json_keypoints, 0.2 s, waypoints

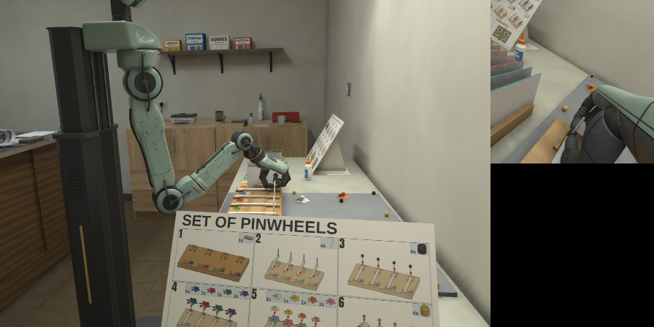R 521 226 49, 4 21 -98, 99 13 7, 4, tips 22 39 128, 24 70 130, 8 54 76, -14 52 68. Base. Camera 476 -1281 498, -5 97 -22, 100 5 -2
{"arm": {"points": [516.3, 200.6, 166.6, 509.0, 224.1, 48.6, 532.9, 227.3, 50.2], "thumb": [22.3, 38.8, 128.0], "index": [24.4, 69.7, 130.2], "middle": [7.9, 54.5, 75.5], "ring": [-13.6, 51.6, 67.5]}, "base": [0.0, 0.0, 0.000]}

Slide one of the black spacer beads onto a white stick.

{"arm": {"points": [516.6, 200.2, 172.7, 505.7, 223.3, 54.4, 536.8, 227.4, 56.5], "thumb": [22.8, 32.2, 129.0], "index": [23.4, 77.2, 130.3], "middle": [7.9, 54.0, 79.0], "ring": [-13.6, 50.6, 70.5]}, "base": [0.2, 0.0, 0.000]}
